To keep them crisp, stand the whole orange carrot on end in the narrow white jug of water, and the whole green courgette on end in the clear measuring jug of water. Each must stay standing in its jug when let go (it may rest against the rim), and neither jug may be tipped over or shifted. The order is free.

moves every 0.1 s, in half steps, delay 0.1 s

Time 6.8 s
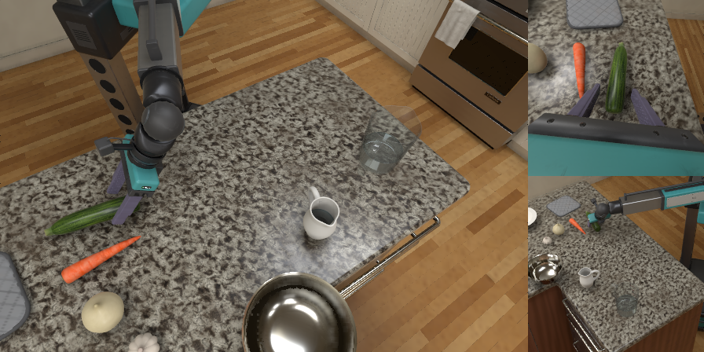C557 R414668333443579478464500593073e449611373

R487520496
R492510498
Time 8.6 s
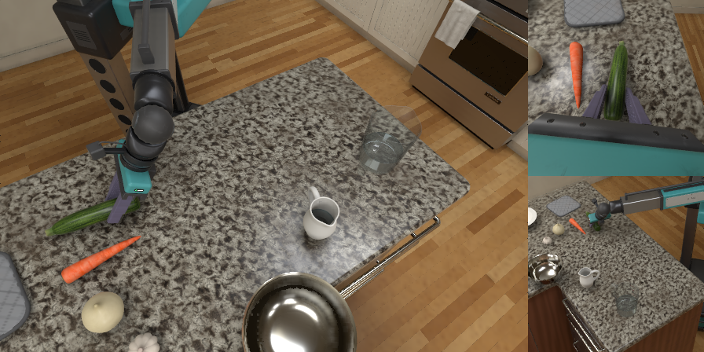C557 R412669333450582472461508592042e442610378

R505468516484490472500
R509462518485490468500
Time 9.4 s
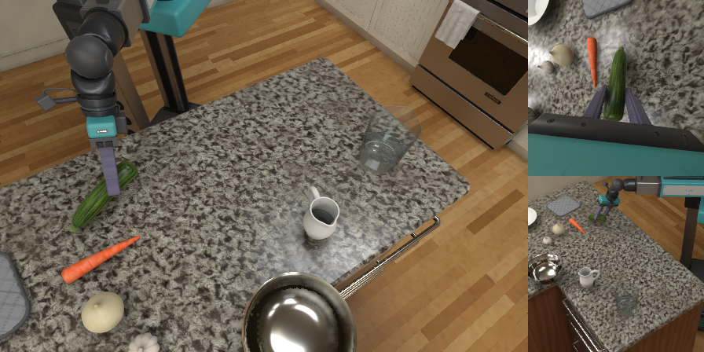C557 R419653341495590456460539583042e422593397

R575436529509490465500
R587436531510490468500
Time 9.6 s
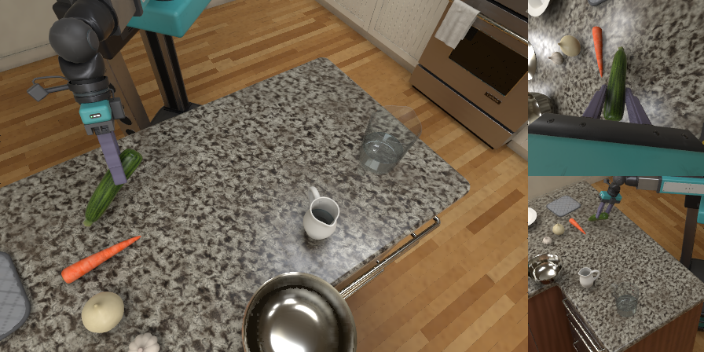C557 R427645344513590458463543582042e419585399

R595438532511492470500
R600440529513492473500
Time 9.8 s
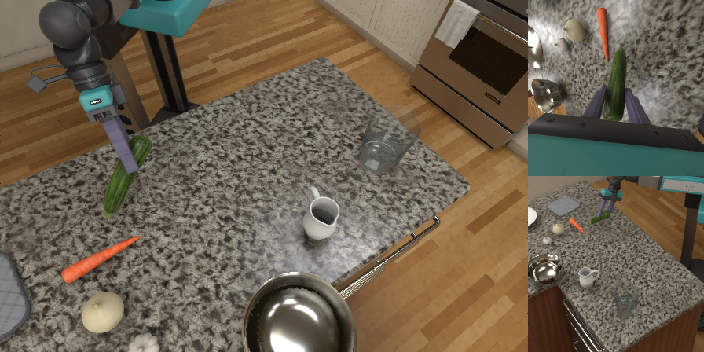C557 R436639348524589462466544583042e421580399

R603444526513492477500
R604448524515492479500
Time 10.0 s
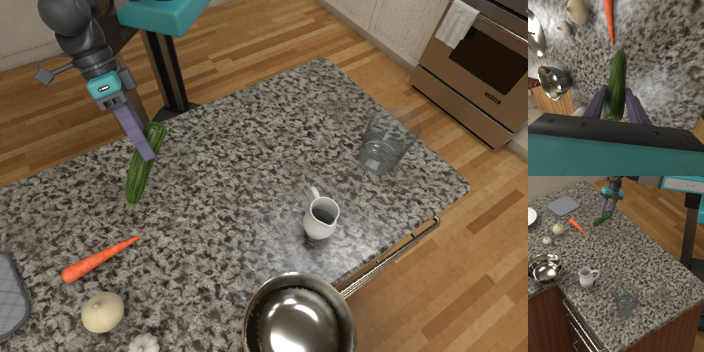C557 R447632351534588468467543584042e425575398

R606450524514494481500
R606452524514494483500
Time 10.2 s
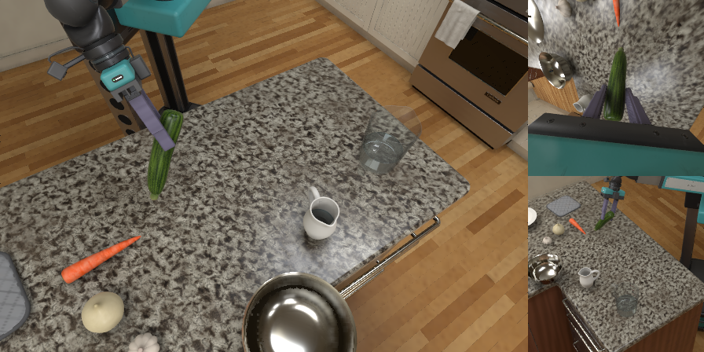C557 R458627353541587473468541586042e430571396

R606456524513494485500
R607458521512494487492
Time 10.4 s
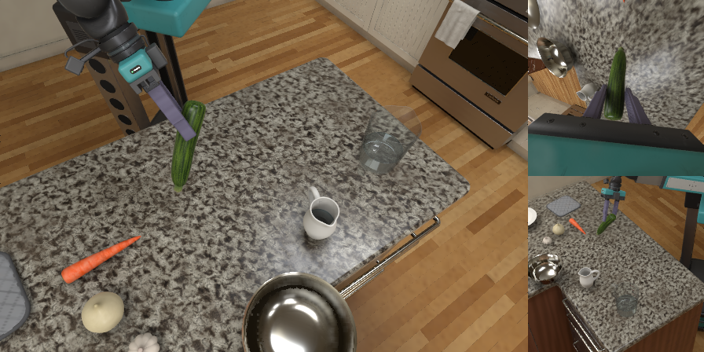C557 R469622356546586478469538587033e437568395

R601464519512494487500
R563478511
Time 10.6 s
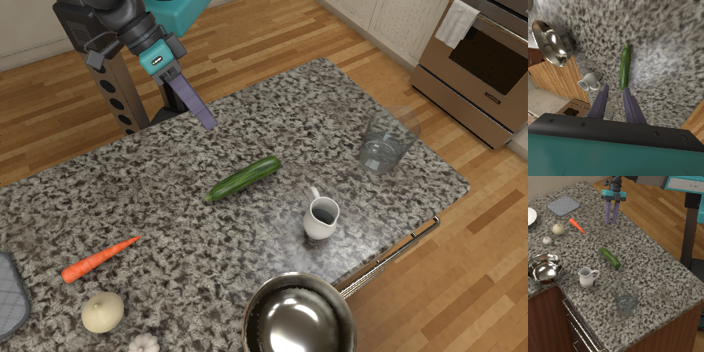C557 R480618358550585483468536588033e444565393

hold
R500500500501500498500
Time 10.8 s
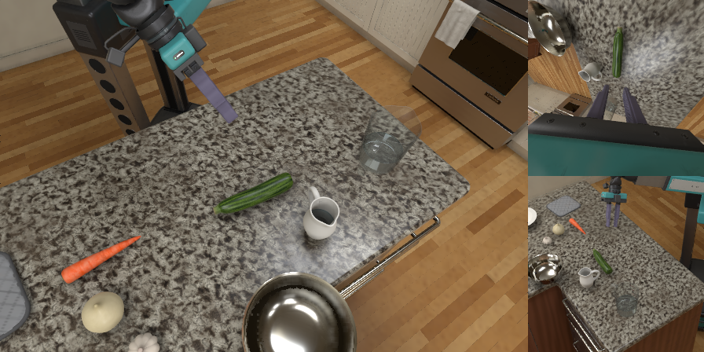C557 R486616359552584486468535588031e445564393

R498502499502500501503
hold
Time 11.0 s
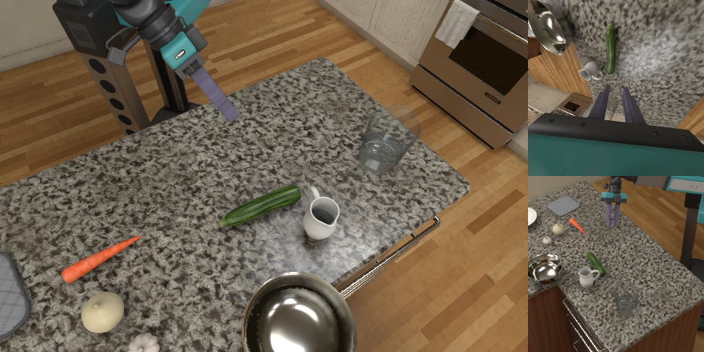C557 R486616359553584486468535588030e445564393

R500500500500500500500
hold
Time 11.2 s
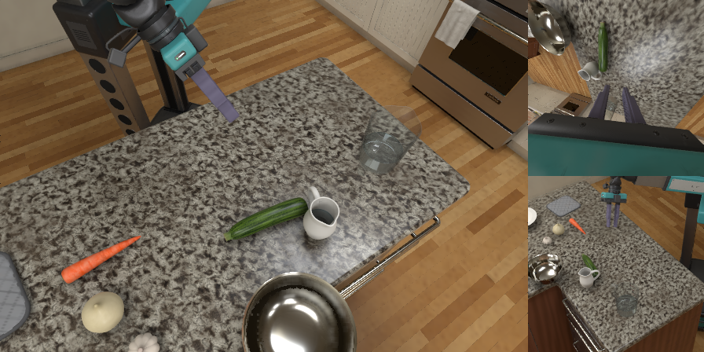C557 R486616359552584487468534589030e445564393

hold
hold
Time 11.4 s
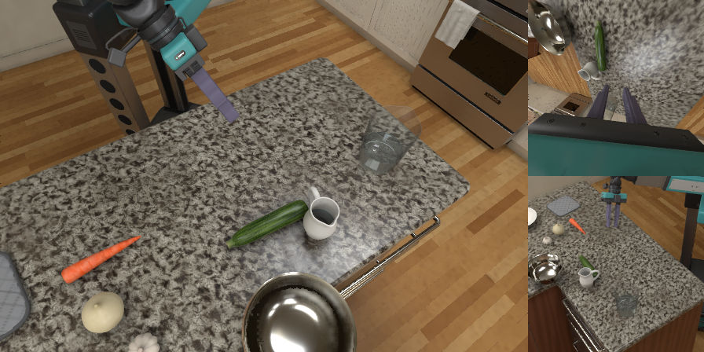C557 R486616360552584486468534589033e445564393

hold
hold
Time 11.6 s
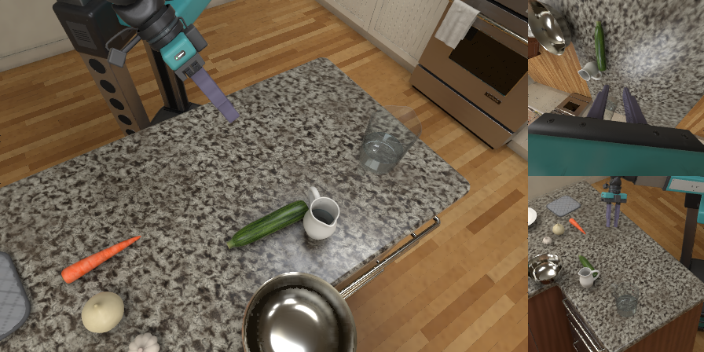C557 R486616359552584486468534589033e445564393

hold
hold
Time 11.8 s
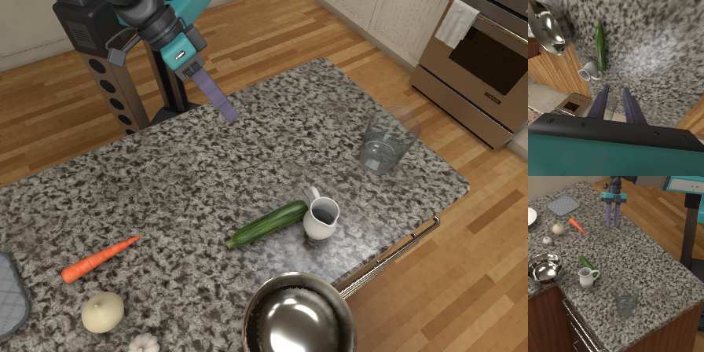C557 R486616359552584486468534589033e445564393

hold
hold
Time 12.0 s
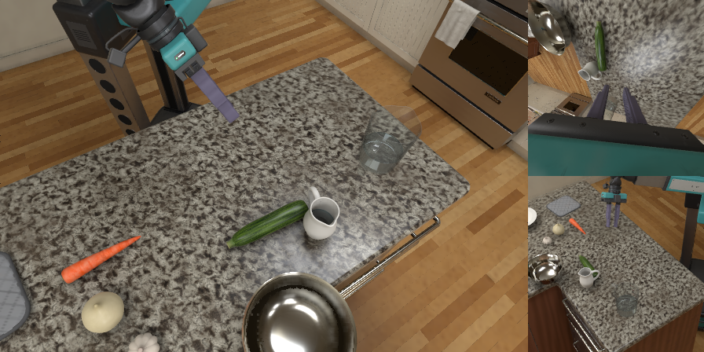C557 R486616359552584486468534589033e445564393

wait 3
R512506481498500506537
R525514462498500514500
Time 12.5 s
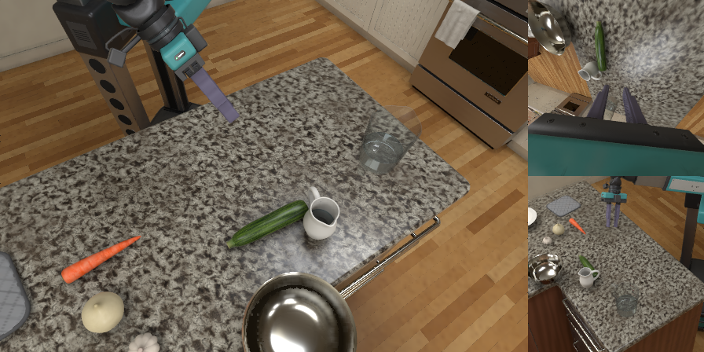C557 R486617358551585486468534588033e447564392

R532528449497500524500
R534540444495502530500
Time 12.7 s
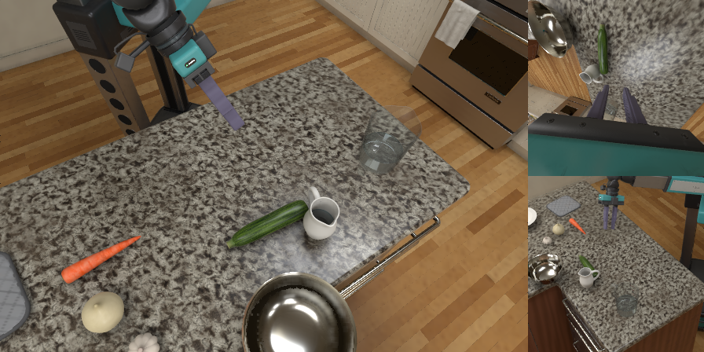C557 R490619353544589485465532588033e454564387

R535554442496502534500
R535562442498502535500
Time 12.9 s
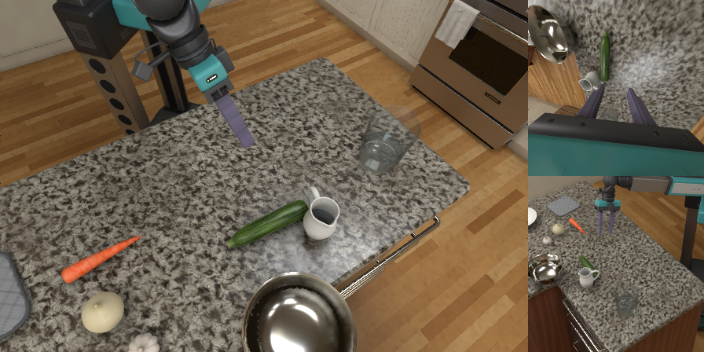C557 R493625347533593483462529588070e464566382

R532570443498502535500
R532574445498500535500
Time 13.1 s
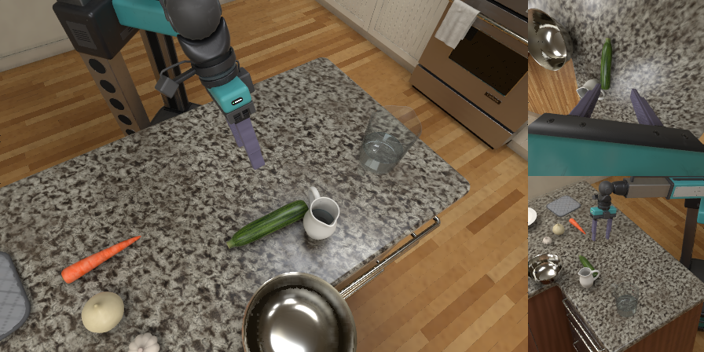C557 R496630342524596483460525588070e469568379

R529578448499500535500
R526578451501500536500
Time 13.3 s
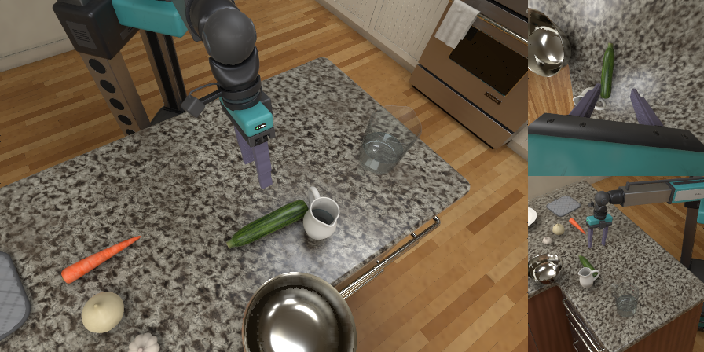C557 R500640335508598483456519588070e486576370

R522580457502500534500
R518580462502500534500
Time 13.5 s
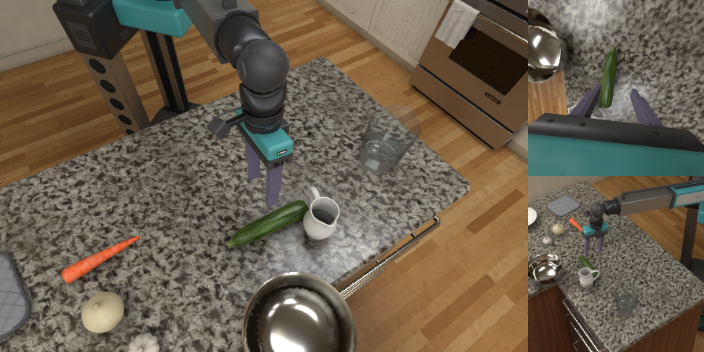C557 R503649330495599484454512588070e496583364

R513580466503502532500
R511578470503502530500
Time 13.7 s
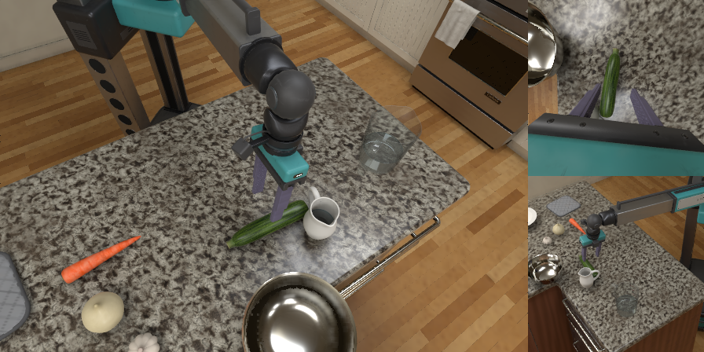C557 R504656327486598485453507588070e501587362

R507568479502500520500
R502556486
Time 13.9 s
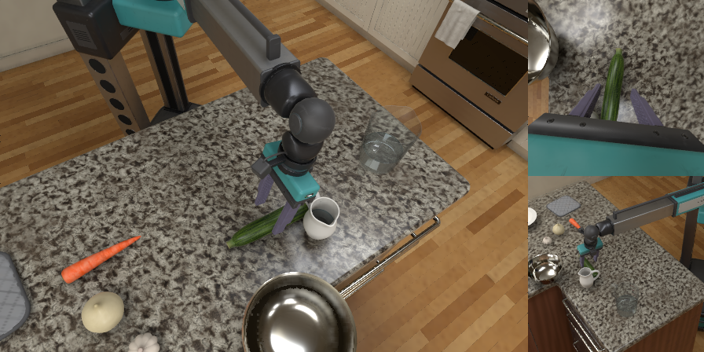C557 R505664324476596486453501588070e509596357

R499538491
R499524496500500500500
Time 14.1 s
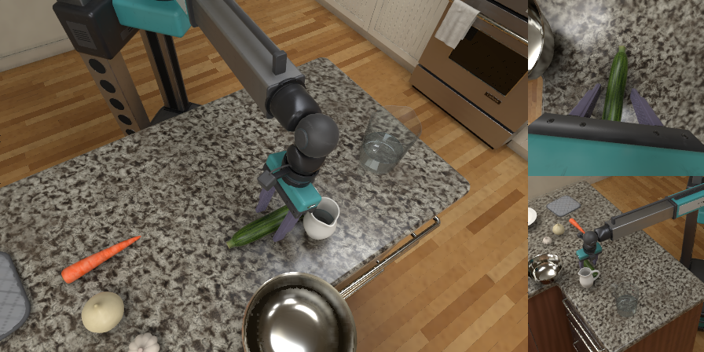C557 R505670323474596486453500588070e511603355

R501512498
hold
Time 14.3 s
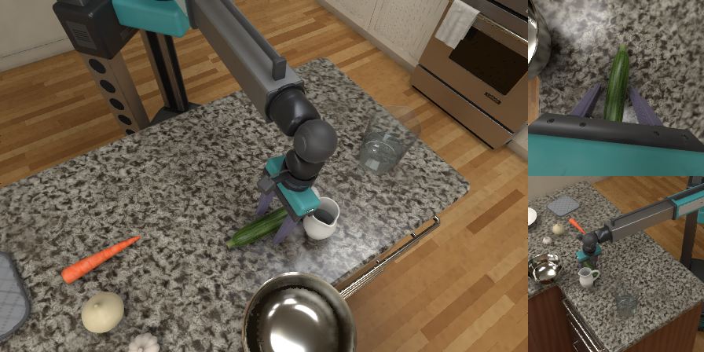C557 R505672323474596486453500588070e512605355

hold
hold
R500498500500500500462
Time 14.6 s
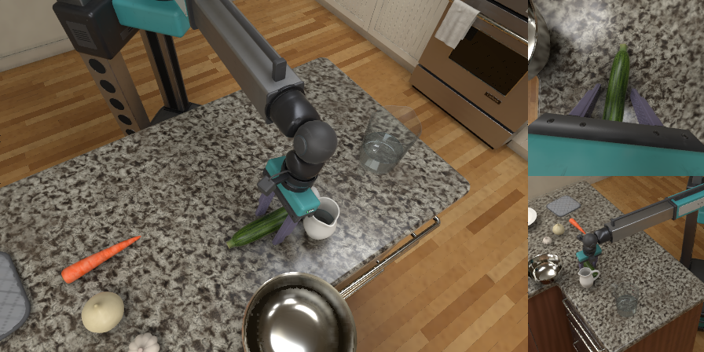C557 R505672323474596486453500588070e512605355

hold
hold
hold
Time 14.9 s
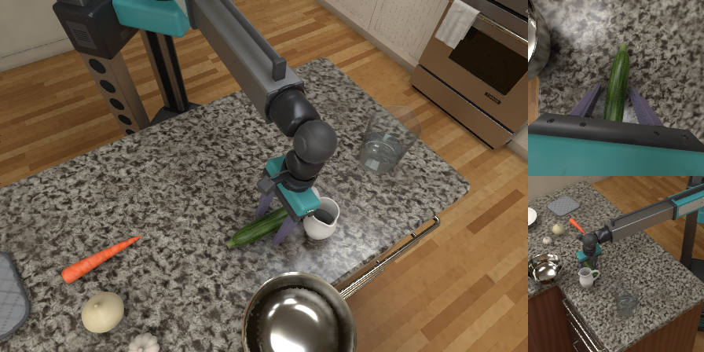C557 R505671323474596486453500588070e511605355

hold
hold
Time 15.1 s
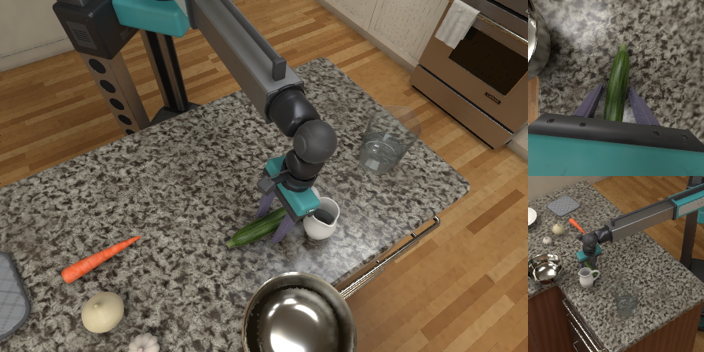C557 R505671323474596486453500588043e511605355

hold
hold
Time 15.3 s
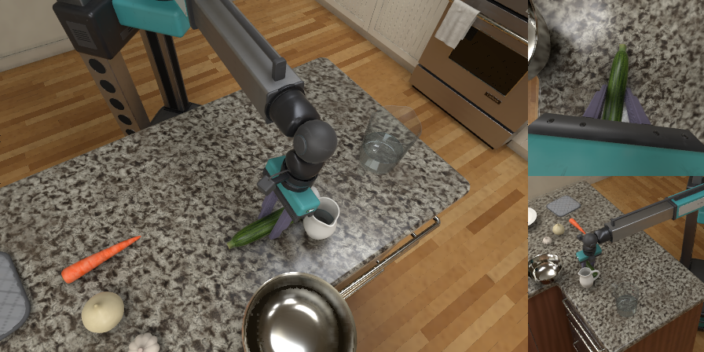C557 R505671323474596486453500588041e511605355

R500500500
R494494506
R485488514
R478480531500498500500
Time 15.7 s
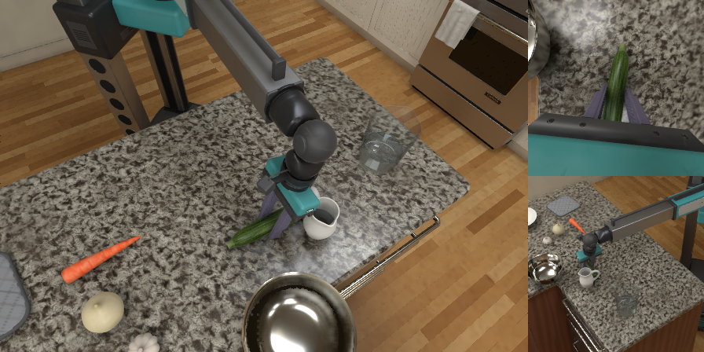C557 R504671323474596486453500588041e511604355

R475474547500494500500
R478476564500488500500
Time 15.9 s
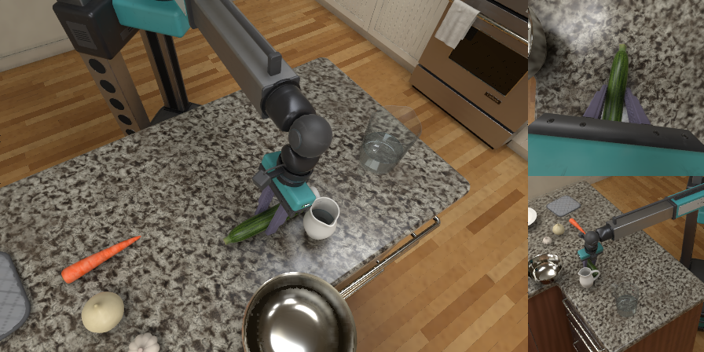C557 R502670326474596486452500588041e509603358

R482482578500480500500
R486494586502476501500
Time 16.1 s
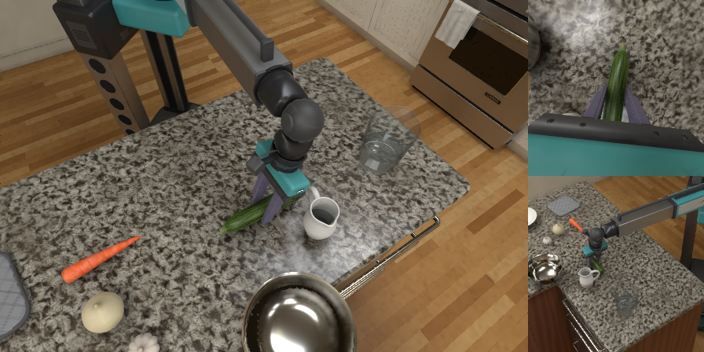C557 R499667334475596484447500585041e504600371

R490504585502476501500
R495512570502478501500
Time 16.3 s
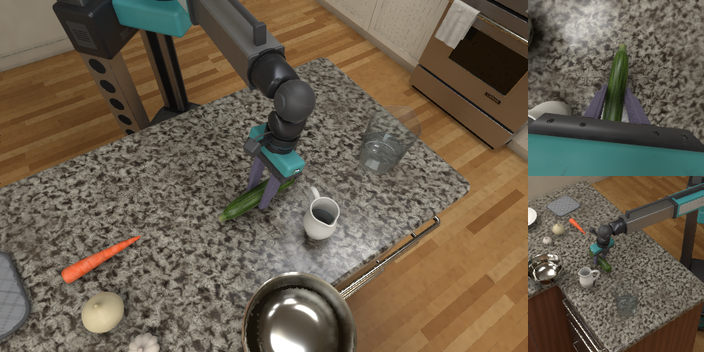C557 R498666344477596482440500580041e502600381

R499516552500484500500
R501518532500492500500
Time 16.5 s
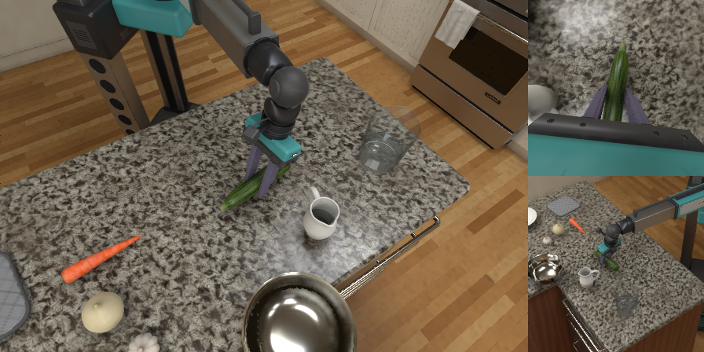C557 R497667349478596481435500576041e501601385

R500516519
R499510510
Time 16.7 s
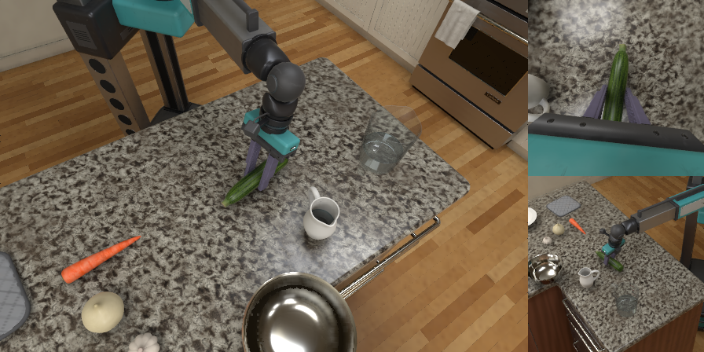C557 R497670353479596480432500573041e500603389

R499506504
R499502502
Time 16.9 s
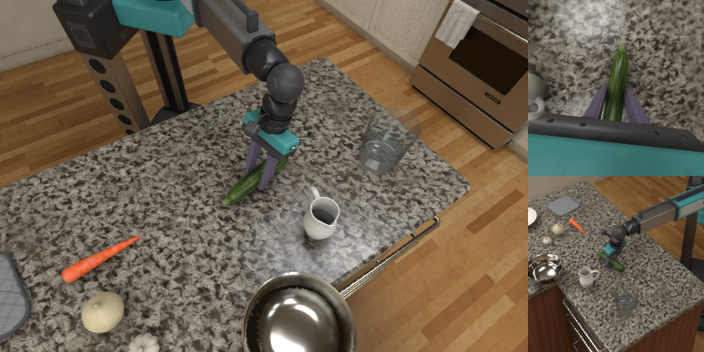C557 R497671354478596480432500573041e500604390

hold
hold
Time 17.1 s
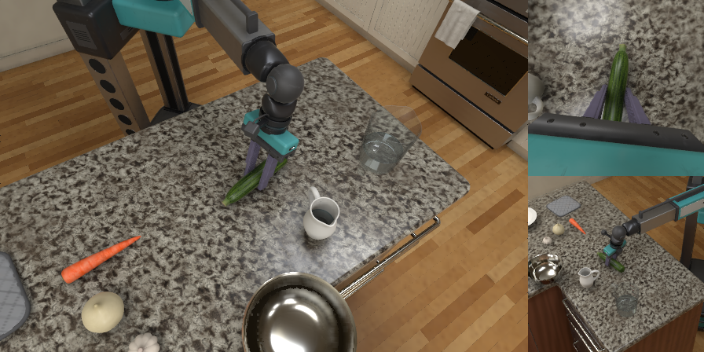C557 R497671354479596480432500573041e500605390

R500500500500498500533
hold
R500500500500500500500
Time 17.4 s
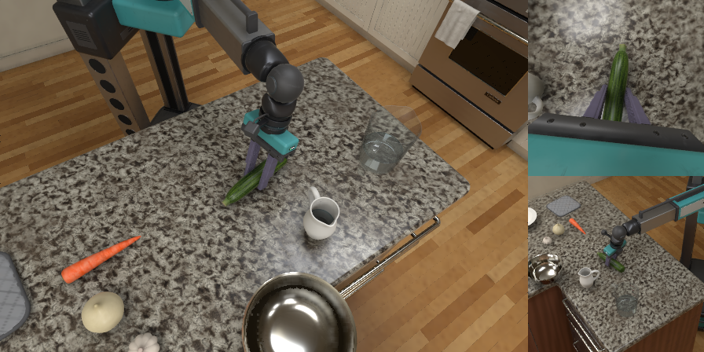C557 R497671354479596480431500573041e500605390

hold
hold
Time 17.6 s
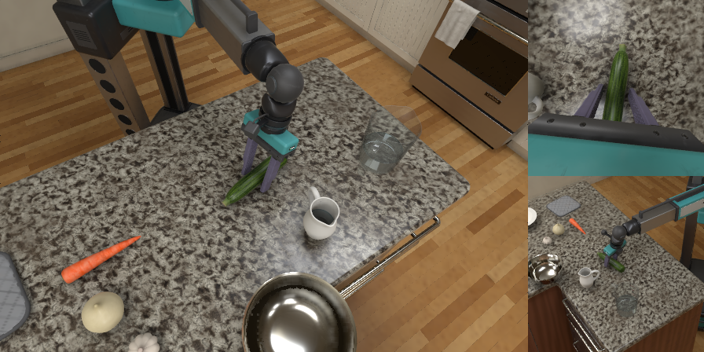C557 R497671354479596480432500573074e500605390

hold
R505498504497500503500
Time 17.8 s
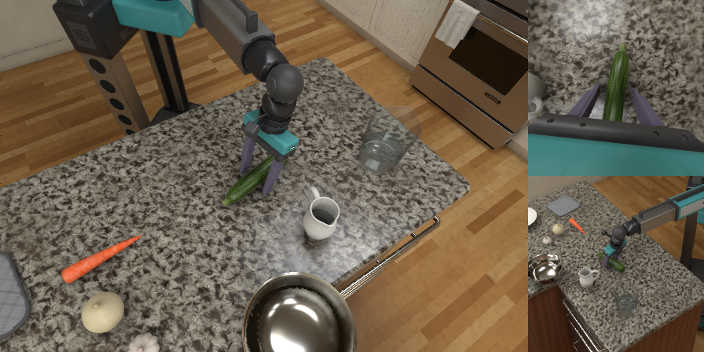C557 R497671354479596480432500573074e500605390

R512494510491500510500
R518494516484500518500
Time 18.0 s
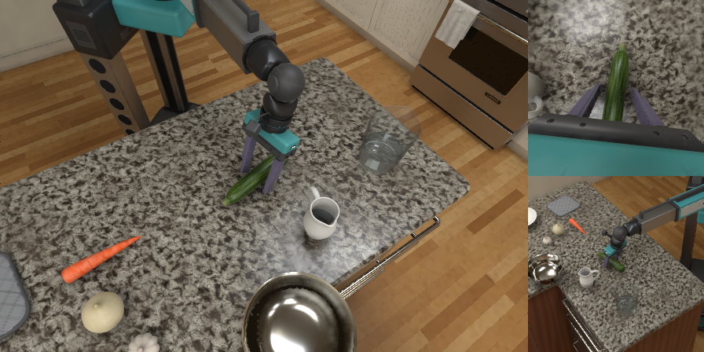C557 R498671355476594477432500573074e502605393

R523494522478502524500
R524496522478502524500
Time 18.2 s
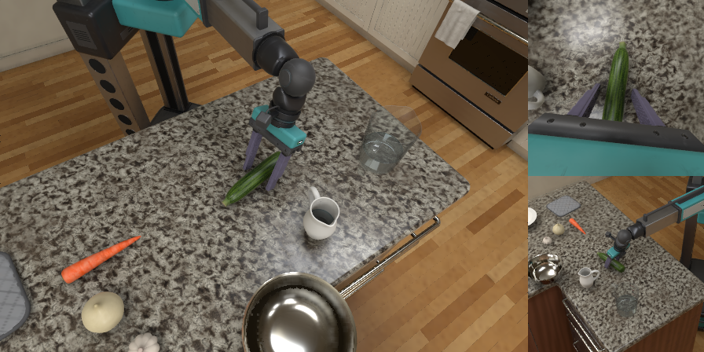C557 R500670357470591472432500573074e505606396

R524498518481500521500
R517500514486500517500
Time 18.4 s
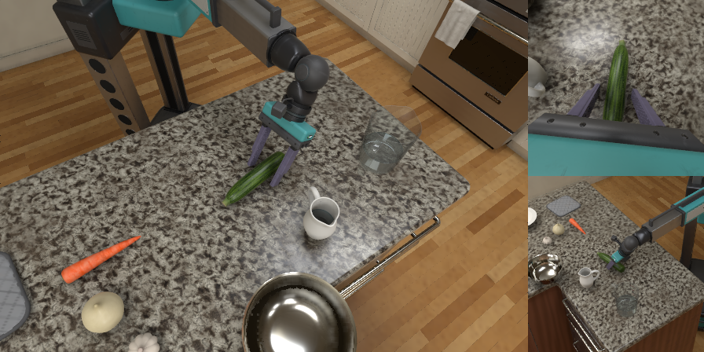C557 R502670359462586465432500574074e512609403

R510502509491500510500
R505502504494500505500
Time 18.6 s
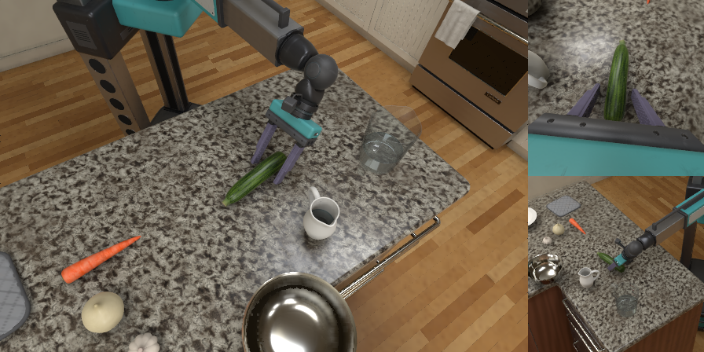C557 R504670361457581461432500574074e518612408

hold
hold
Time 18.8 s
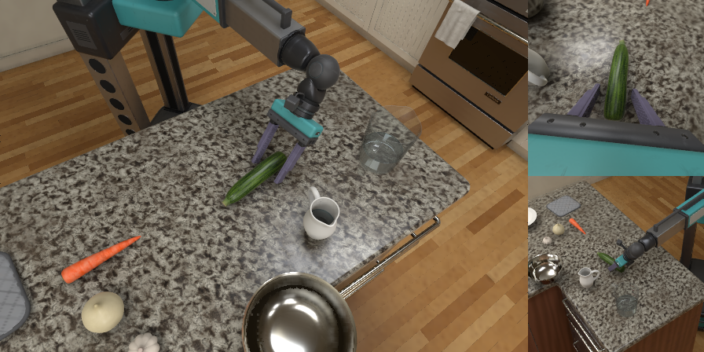C557 R504670361457580460432500573074e519613409

hold
R500500500500500500460
R499500502500500500460
R500500500500500500460
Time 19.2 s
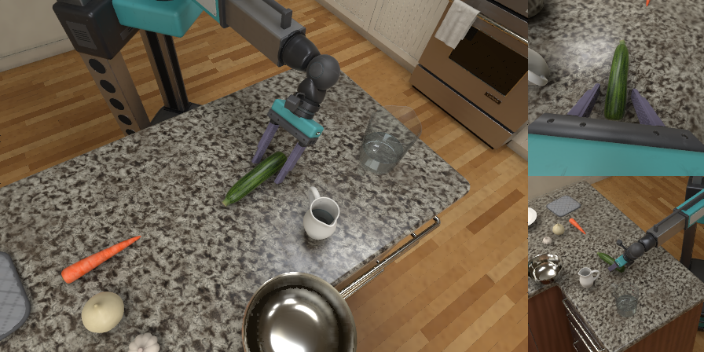C557 R504670361457580460432500573074e519613409

hold
R500500500500500500460
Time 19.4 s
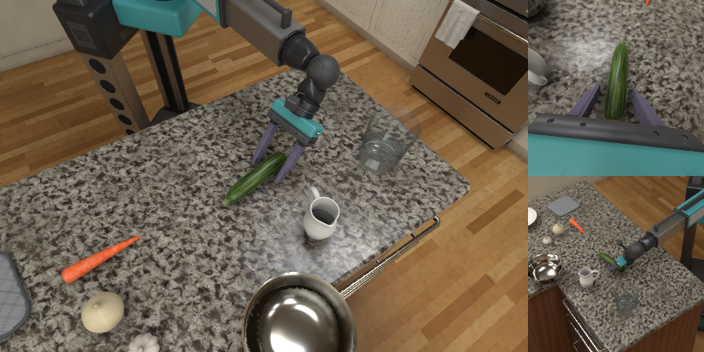C557 R504670361457580460432500573062e519613408

hold
hold
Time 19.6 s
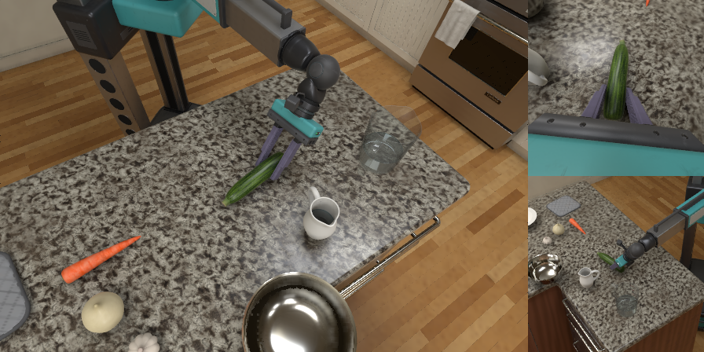C557 R504670361457580460432500573044e519613409

hold
R500496500501500498500
R499492502499500491500
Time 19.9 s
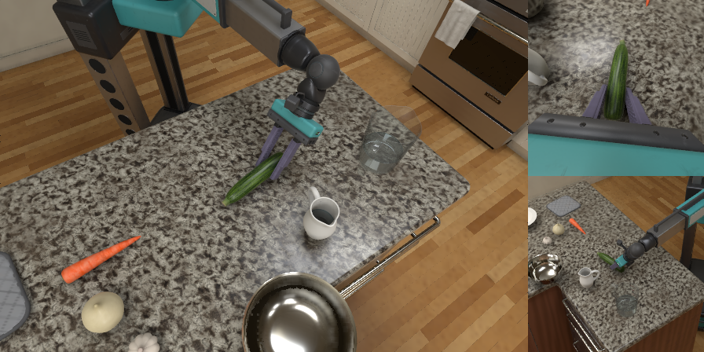C557 R504670361457580459432500573043e519613409

R499486502497498484500
R499478504493498477500
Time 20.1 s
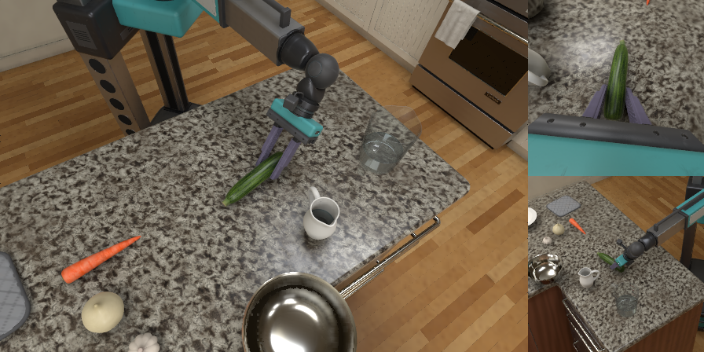C557 R504670361459582460432502573043e517612409

R501472504494498471500
R501464504496498467500
